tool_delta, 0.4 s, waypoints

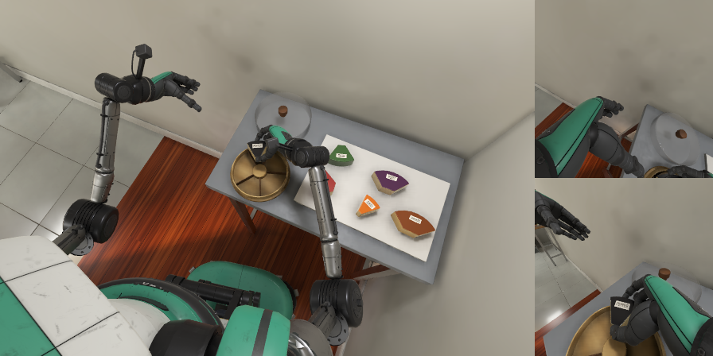R -73 751 403, -65 76 -2, -4 -1 100, 34, tips 15 13 124, 15 79 125, 7 45 63, -10 42 56, -22 42 51. L -240 636 513, 74 68 -4, 23 -31 -92, 96, tips 15 12 123, 21 -106 124, 4 -106 125, -13 -107 122, -28 -104 102. Base. Camera 819, -6 92 38, 100 6 0

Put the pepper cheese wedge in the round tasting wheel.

R485500517500500500485t501511499i501488499m500500500r500500500l501499501 L500500500 B500500500
